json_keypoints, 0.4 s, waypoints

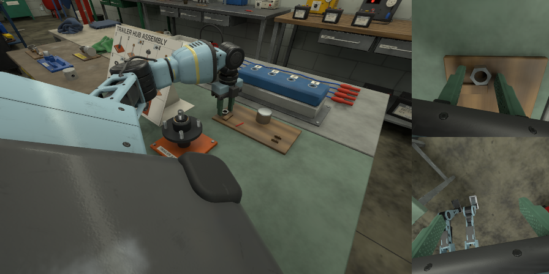R 444 -297 315, 0 0 -100, 0 -100 0, 110. L 475 616 27, -1 0 -100, 97 25 -1, 44. Base. Head 67 42. Camera 166 77 437, 29 69 -67, 92 -39 0
{"right": {"points": [443.8, -297.0, 435.0, 443.8, -232.0, 315.0, 443.9, -362.0, 315.0]}, "left": {"points": [475.7, 615.5, 147.4, 505.6, 623.4, 27.2, 443.8, 607.7, 27.7]}, "base": [0.0, 0.0, 0.000], "head": [1.173, 0.731]}

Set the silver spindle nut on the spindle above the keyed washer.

{"right": {"points": [443.8, -296.9, 435.0, 443.9, -231.9, 315.0, 443.9, -361.9, 315.0]}, "left": {"points": [475.4, 615.3, 146.5, 486.1, 618.3, 26.4, 463.1, 612.5, 26.6]}, "base": [-0.2, -0.2, 0.000]}
